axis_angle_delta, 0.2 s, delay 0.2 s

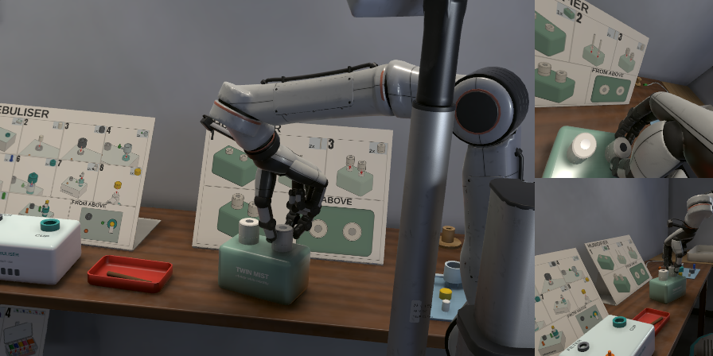R 394 312 136, 2 1 -100, 62 -79 0, 29, tips 21 39 176, 34 90 177, 9 90 177, -14 58 83, -30 58 75. Camera -992 379 688, 95 -2 -31, -1 -100 5

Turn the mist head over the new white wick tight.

position: 0.1 -0.2 -0.1; rotation: -0.01 0.01 -1.00 40.7; gripper: 1.4; thumb: 0.4 3.6 -1.2; index: -0.3 -1.8 -0.6; middle: -0.1 -1.6 -0.7; ring: 0.0 0.2 -0.3; little: 0.0 0.2 -0.3
